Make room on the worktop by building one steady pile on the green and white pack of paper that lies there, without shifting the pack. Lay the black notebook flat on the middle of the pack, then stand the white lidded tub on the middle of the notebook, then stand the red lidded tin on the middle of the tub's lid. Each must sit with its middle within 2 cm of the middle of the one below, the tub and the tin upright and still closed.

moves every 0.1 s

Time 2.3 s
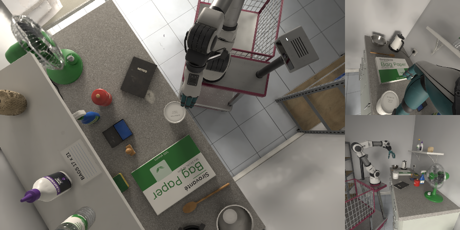C586 R521691287500600500481500402096t515488623i521606624m504606625r487607622e567660397

R502499501
R499504503
R494512506500500499500
R487524511499499498500
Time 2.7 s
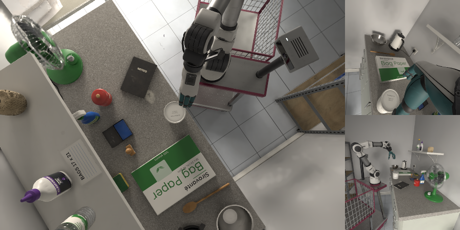C586 R518695289501600500481501402096t515488623i521606624m504606625r487607622e566660398

R482534515499499498500
R477542518499499498500
R476544518499499498500
R475547519499499497500
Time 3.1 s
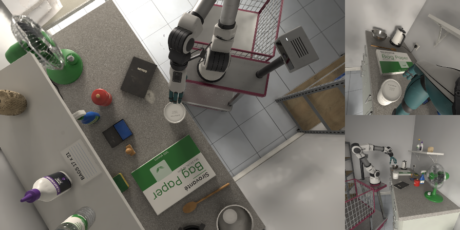C586 R509711295505600499483500401096t515488623i521606624m504606625r487607622e562663402

R475547520499499497500
R475547520499499498500
R475547519499499498500
R475546519499499498500
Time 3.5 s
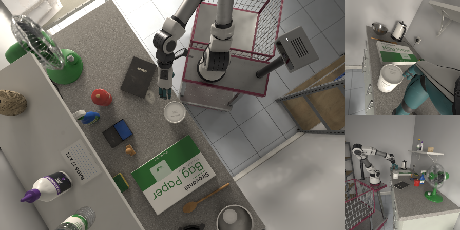C586 R498733302510599497485499401096t515488623i521606624m504606625r487607622e553665405

R475546519499499497500
R475546519
R475547519500499498500
R476545519500499498500
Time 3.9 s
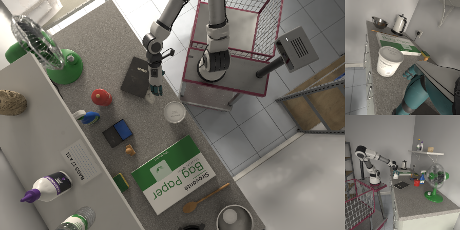C586 R485756311516599496486498401096t515488623i521606624m504606625r487607622e538669407

R477541517499500498500
R482533514499500499500
R488523510500499499500
R494512506
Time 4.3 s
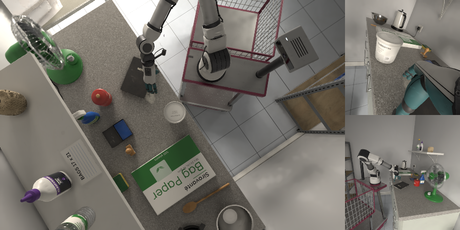C586 R478770316518598495487497401096t515488623i521606624m504606625r487607622e525677411

hold
hold
R501498501
hold
R501498501
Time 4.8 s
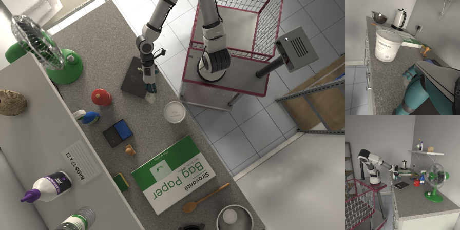C586 R478770316518598495487498401096t515488623i521606624m504606625r487607622e524677411

R502497502
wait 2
R501498500
hold
R501500501
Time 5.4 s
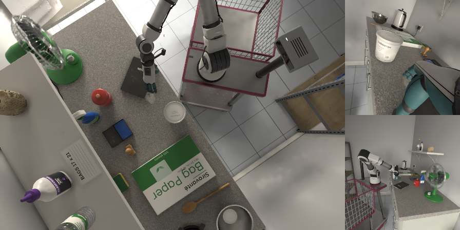C586 R478770317518598495487498401096t515488623i521606624m504606625r487607622e525677411

R500508501
R498517501
R496519501
R492515502500501500500
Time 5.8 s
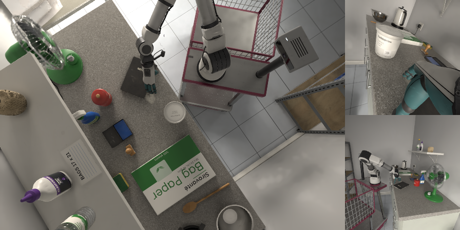C586 R476776317518598495487497401096t515488623i521606624m504606625r487607622e520680411

R483508505500505500500
R474502508500509500500
R466499511500513501500
R461498512500517501500
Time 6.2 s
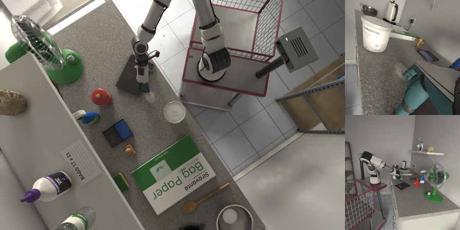C586 R466779319518598493475498403096t515488623i521606624m504606625r488607621e516681411

R459498514500519500500
R460498517500519500500
R463498520500518501500
R464498522500518501500r499499500
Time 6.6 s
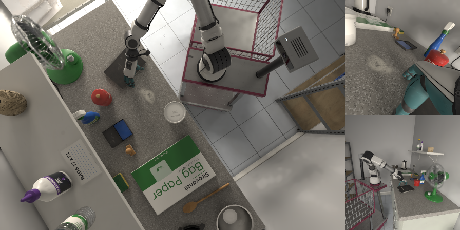C586 R450779325516598489453498412096t515488623i521606624m504606625r488607621e515680408

R465498524500519501500
R466499527501518501500
R469499530501518501500
R470498532500519501500
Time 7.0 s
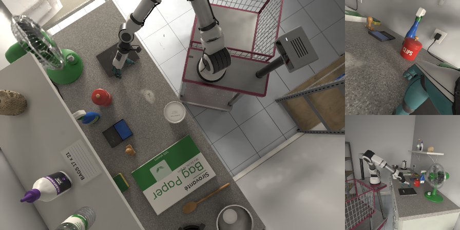C586 R434779335512598485431498428096t515488623i521606624m504606625r488607621e514678406

R474498533500518500500
R475498535500518500500
R478498536501518501500r499500501
R480498539501519501500
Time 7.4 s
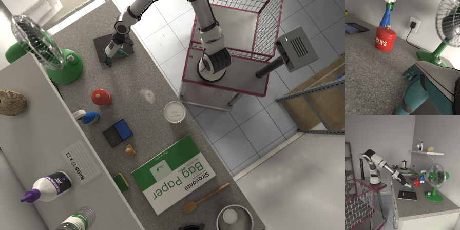C586 R421779351507598482412498453096t515488623i521606624m504606625r487607621e515676403

R483498540500519500500
R486498541500518500500
R489499540500518501500
R492499539501517501500r500499500
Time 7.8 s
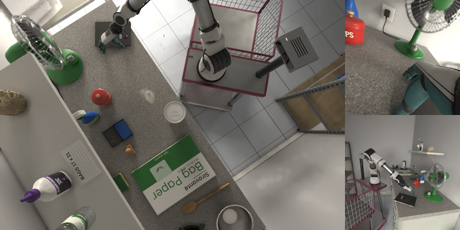C586 R414779366503598481403498475096t515488623i521606624m504606625r487607622e515673401

R494498538501516500500
R497498534500514500500
R499498531500513500500
R500498529501512500500r500500499
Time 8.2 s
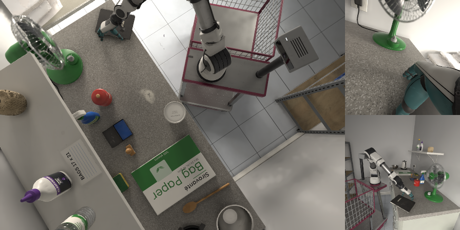C586 R411779382498598481400498498096t515488623i521606624m504606625r487606622e516671398

R501499526501511500500
R501499522500509500500
R501498513500505501500
hold
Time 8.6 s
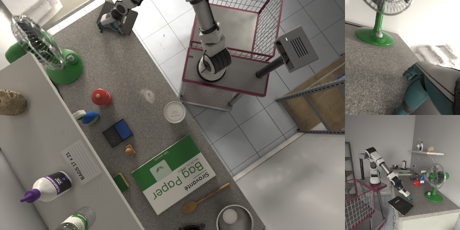C586 R410779392495598482401497513096t515488623i521606624m504606625r488606621e516670397

R501498501
hold
R501497500t500505501i500495501m500494500r500493501
R501488499t500511501i500488501m500488500r500487501
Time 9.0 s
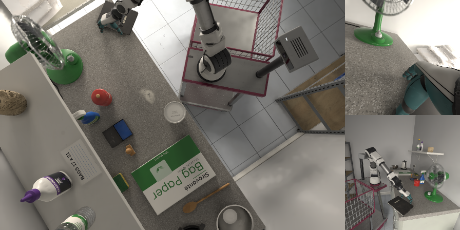C586 R410778392495598482401497513096t515491624i521602625m504603625r488602622e516670396

R501478498501498500500t500514501i500486501m500488500r500487500
R503475498503494500500t499513500i500489500m500488500r500489500
R506478500504489500500t499512500i500489500m500488500r500489500
R510486504506483500500t500511500i500490500m500488500r500489500
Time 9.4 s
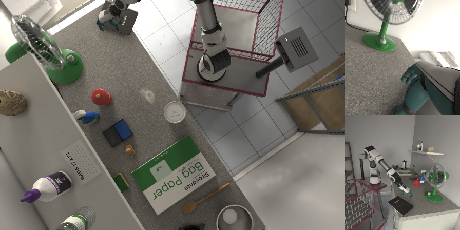C586 R412769392497599487400497501063t515508624i521586626m504586625r488586622e520667395

R513493507509478500500t501509500i500496500m500498500r500495500e514508520
R514496507510475501500t501523497i500489499m500495499r500496500e513510521
R515497507510474501500t500503500i500497500m500498500e513512523
R516497508510474500500t501513498i500489499m500491499
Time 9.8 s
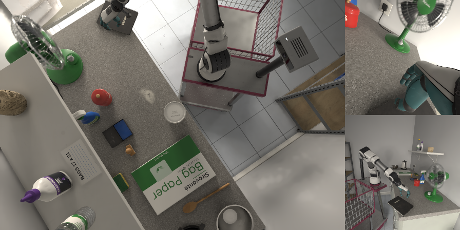C586 R417768395498600499405498468040t516524623i521577625m504581625r488581622e527670404

R517497509511473500500t499490501i500504500m500499500
R516497509510473501500i500504500
R516498508510474500500
R516498508511473500500
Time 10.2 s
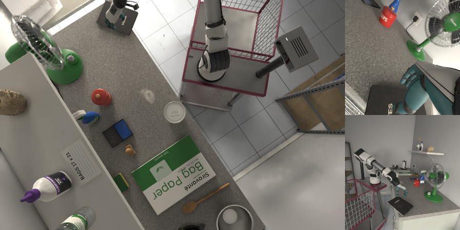C586 R424767399493598517429507430050t515515624i521580625m504580625r488581622e532676413

R516497508511473500500
R517497509510474500500
R517498508510474500500e507507508
R517498508511473501500
